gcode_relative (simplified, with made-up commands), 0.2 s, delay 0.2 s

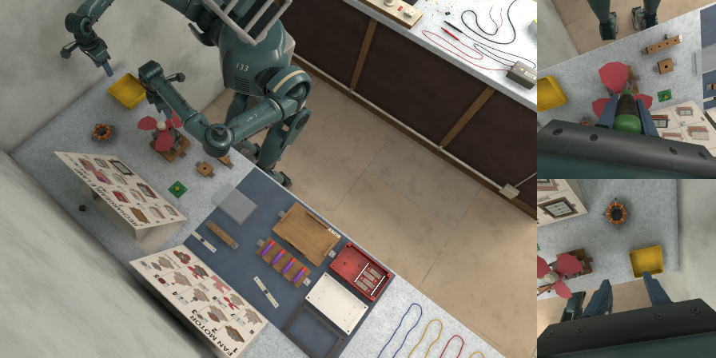R 472 -323 295, 1 0 -100, 18 -98 0, 56. L 386 -52 252, 0 1 -100, 37 93 0, 29. Base. Camera 599 780 1422, -25 -31 -92, -77 64 0

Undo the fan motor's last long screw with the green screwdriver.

T2 G91 G1 X0.1 Y0.1 Z-0.3 A-0.1 B0.1 C21.3 S1.0
